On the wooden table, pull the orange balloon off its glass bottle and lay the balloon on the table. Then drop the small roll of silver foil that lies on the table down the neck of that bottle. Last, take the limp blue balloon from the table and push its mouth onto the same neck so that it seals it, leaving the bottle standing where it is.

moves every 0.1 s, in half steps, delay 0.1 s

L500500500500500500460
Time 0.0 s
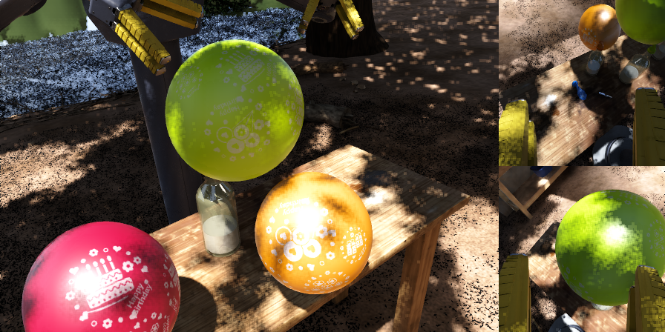C529 R467533421578562493464535414110e348533397 L546549499492566426402480492110e562549619

R488504495508500504500 L498508490498504502460
R469510489520500511500 L495520474496512504460
R447514485535502520500 L490532455492518506500
R433518485547500526500 L485542441490522506500
R428518495553498527500 L481550435488524505460
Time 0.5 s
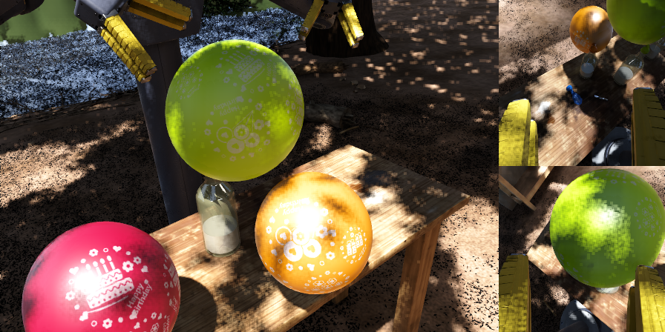C529 R460535419572570504459546421110e343530398 L545553493483563424403477502102e561553616

R430516507557496525500 L479552433484522503460
R437512521559494523500 L477552433482518503462
R444510531559492521500 L477550433482514501500
R454510536559492519500 L479550433482512499500
R460508540559490517500 L479552435482510497500
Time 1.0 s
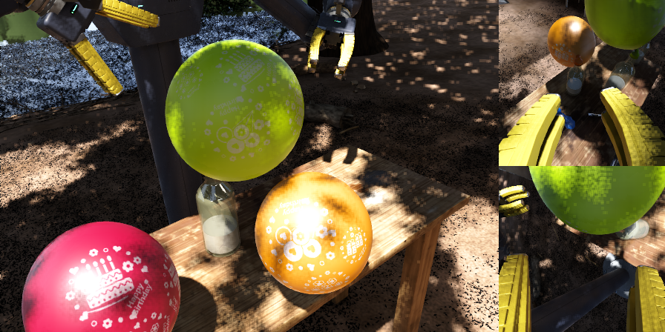C529 R444538423556571543450570449110e331526403 L539566475468551420405477522046e555569603

R466506540559490515500 L481552435482508497500
R472506541561490513500 L479552435482506495500
R478506539561490513500 L479552435482502493500e452552454
R482506537559488513500 L479552435484500491500e452550452
R486506535559488513500 L477550433486500489500e456544450
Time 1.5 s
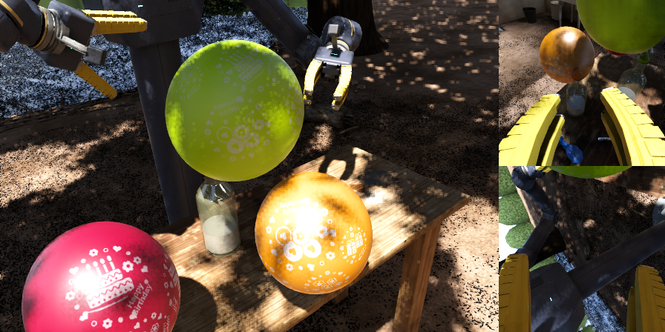C529 R436539433544544578444581486110e328533406 L534580459465540415406485531046e545582591

R490506534559490513500 L479548433489500487500e462534448
R495508532559490513500 L475546431491502486500
R497510528559490515500 L475544431495502486500
R499512526559488515500 L473540429499502488500
R503514524559488515500 L473536429500500492500
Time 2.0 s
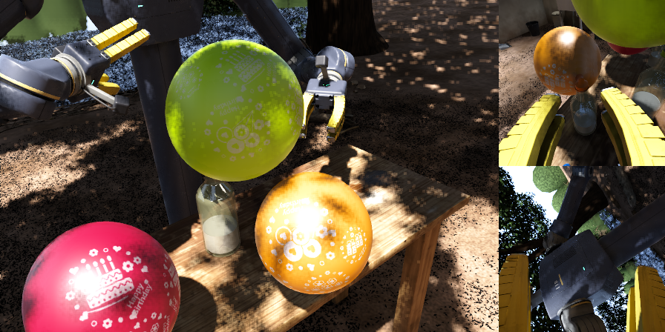C529 R434542441532498595433570524110e333549411 L527593439468537413406499534046e536591574

R505514522559488515500 L475530437
R509516520559488515500 L480522451
R511518519557488515500 L489512469
R515520519557486515500
R515522517557486515500 L500500498
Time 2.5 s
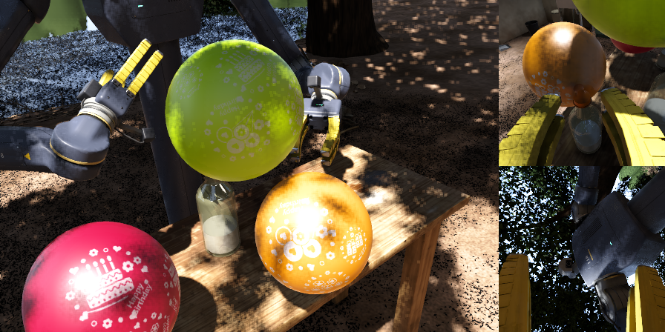C529 R436546446526458587422544545110e338562418 L523597428468537413406500534046e532593564

R519524517557484515500
R521526515557482517500
R525528513557482515500
R527532513557482515500
R531532513555480515500
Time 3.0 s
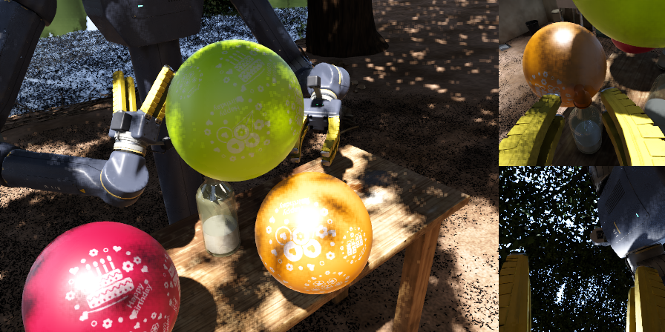C529 R442552450523423559411509546110e345578429 L523597428468538413406500534046e532593563

R533534514555480515500
R537536512555480515500
R539538512555478515500
R541542512555476515500
R545544512555476513500
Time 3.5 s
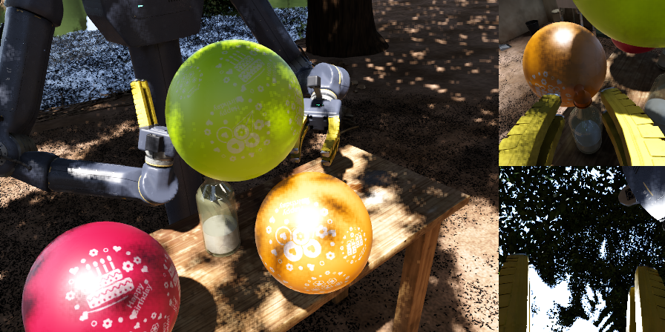C529 R451561453526406521405479524110e352590443 L523597428468538413406500534046e532593563

R548546510555478513500
R552548510555478513500
R554550511555476513500
R560554509557476513500
R562558507558478511500
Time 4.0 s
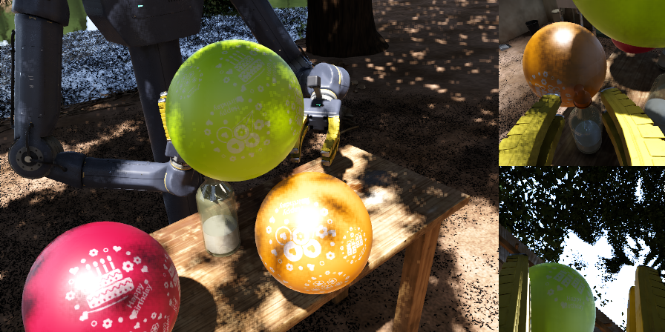C529 R464574455536409481407465490110e361599456 L523597428468538413406500534046e532593563

R564562507558480511500
R566564503557480513500
R566566499557482513500
R568570495559484513500
R570576491559488513500
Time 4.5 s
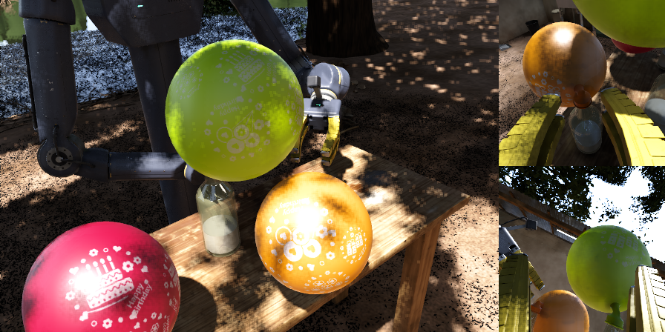C529 R480590456550431447414471457110e371604465 L523597428468538413406500534046e532593563

R571578485561492515500
R567582479561496515500
R561582471561500515500
R554580460561506517500
R548576450559512519500
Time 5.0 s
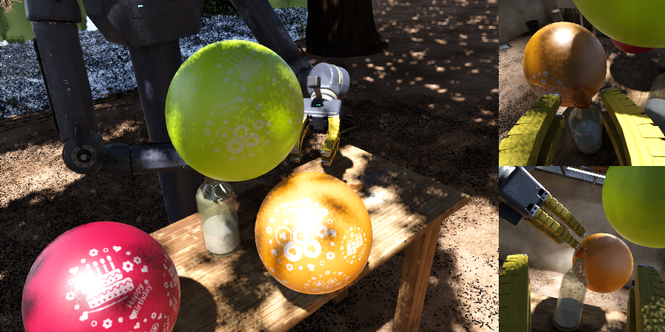C529 R497611451558472423419490443110e382606471 L523597428468538413406500534046e532593563

R545574440553516517500
R545572428543514514500
R541560430528510509500
R533540439514504505500e542488466
R520522461
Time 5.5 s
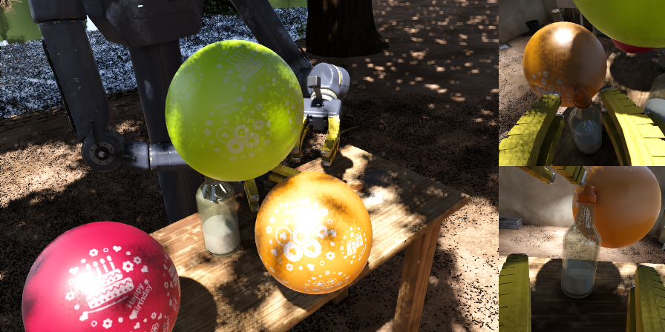C529 R509628436550507413413500450110e396605471 L523597428468538413406500534046e532593563

R509508480
hold
hold
R500500498500500502486 L500502498
R507506486 L497506488
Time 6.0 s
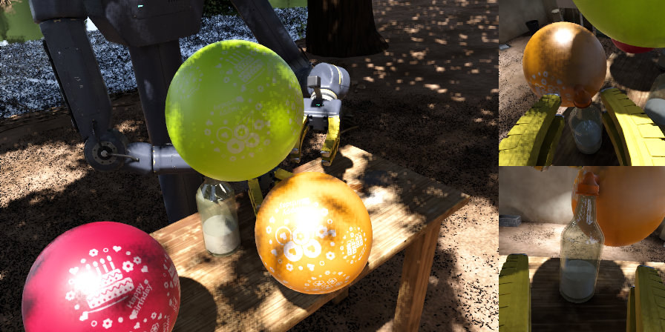C529 R511630432550509414413500450110e399604468 L523598428468538413406500534046e532593563

R517510471500500500500 L493512476
R526514455 L488516465
R530514449 L486518461
R531514447 L486518461
R528510449 L488516463
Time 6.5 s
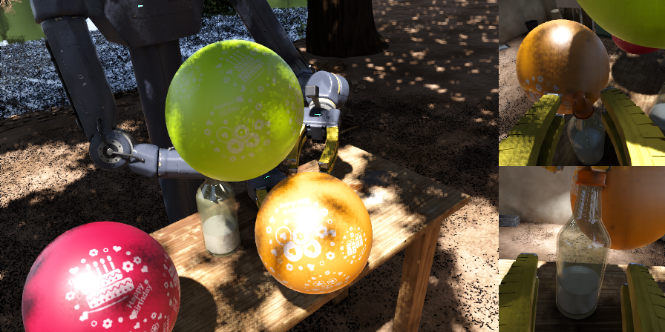C529 R516633423549508413413500450096e404602464 L521601420468538413406500534046e530594557

R524506459e527484473 L489512473
R517504471 L491508482
R509502484 L496504490
L500502496
hold
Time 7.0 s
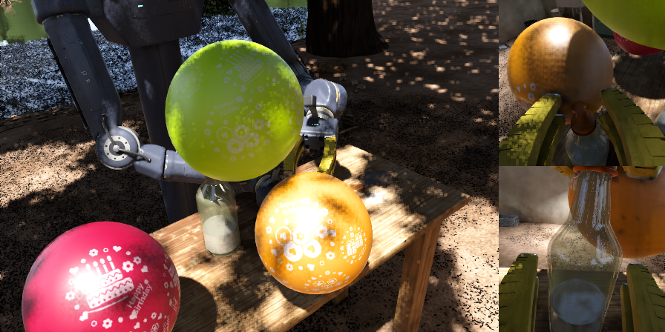C529 R521634415550509414413500450096e411599459 L519603415468538413406500534046e527594552

hold
R500500500500500500460 L500500500500500500460
R500500500500500500460 L500500500500500500460
R500500500500500500460 L500500500500500500460
L500500500500500500460
L500500500500500500466
hold
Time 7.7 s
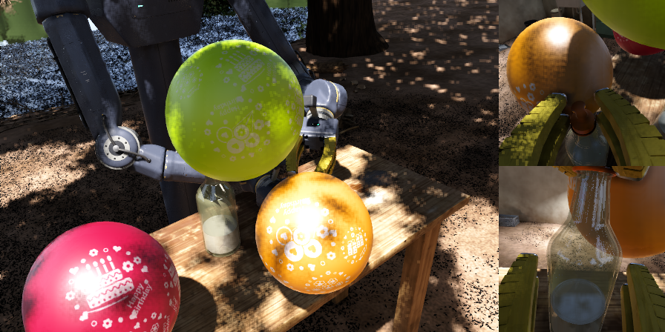C529 R521634415550509414413500450096e411599459 L519603415468538413406500534032e527594551

L500500500
hold
hold
R500500500500500500460
R500500500500500500460
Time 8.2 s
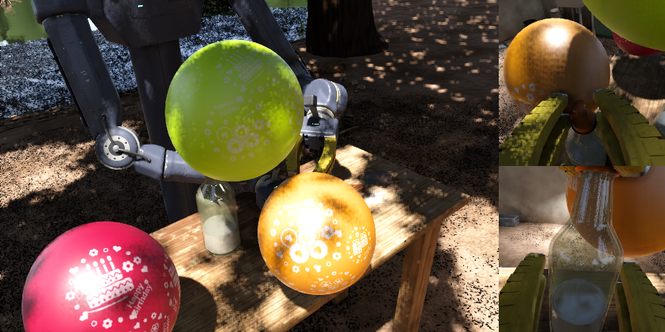C529 R521634415550509414413500450077e411599459 L519603415468538413406499534030e527594551

R500500500500500500490
R500500500500500500490
R502500500500500500490
hold
hold
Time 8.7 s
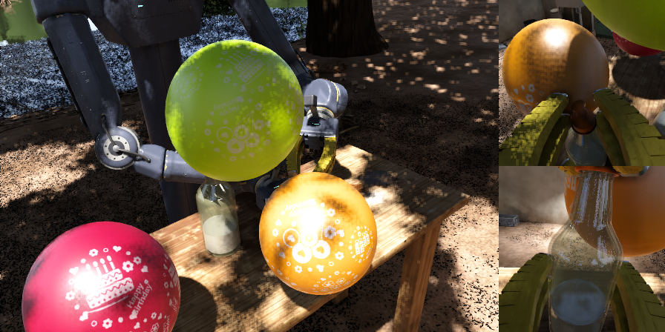C529 R521634415550509414413500450068e411599459 L519603415468537413406499534029e527594551

hold
hold
hold
R500500500 L500496500
L500488500
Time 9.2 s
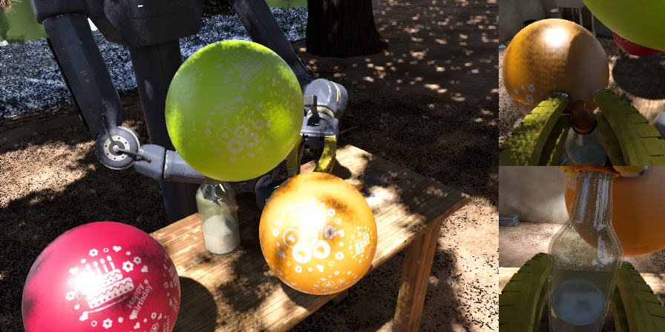C529 R521634415550509414413500450068e411599459 L519603415468537413406499534029e528594552

L500478498500500498500e500498494
L502472498506500498500
R500500500 L516470499518500499500
L538470500528498499500
L572486503522496499500
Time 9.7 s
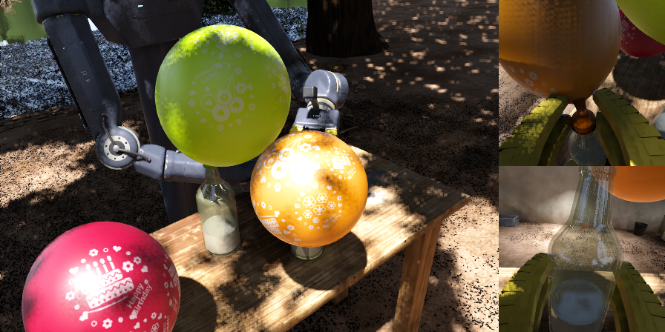C529 R521634415550509414413500450068e411599459 L520598415469542415406499534029e530592549

L596508510512492499500
L596530535504488498500
L583544560502484498500e507510562
L566554579504480498500e492522582
L556556589504480496500e486522587
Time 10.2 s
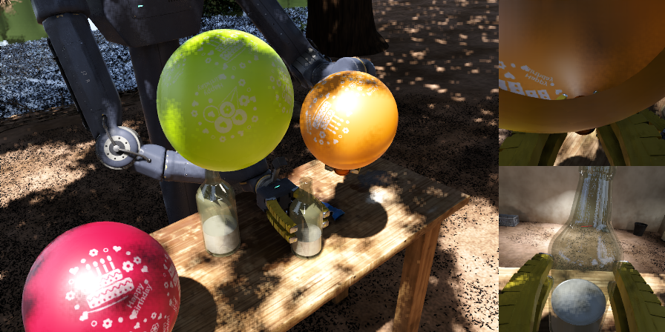C529 R521634415550509414413500450068e411599459 L540601421476552418404496526029e540586554

L550554590506480496500
L550556590506480496500
L550558588506480498500
L548562586506480498500
L546572578506478496500
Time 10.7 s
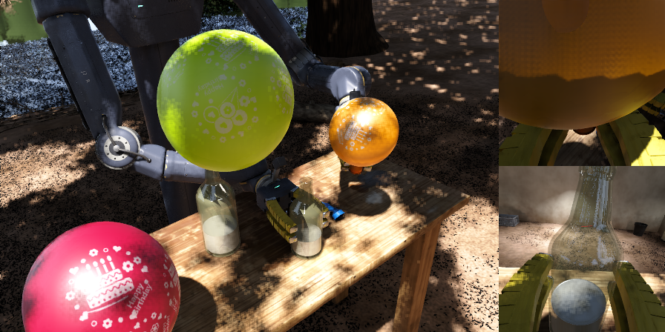C529 R521634415550509414413500450068e411599459 L554615444492556418400497508029e537591576

L541582566506478496500
L530594539504480496500
L519596515502482498500
L506586500502488498500
L502566498
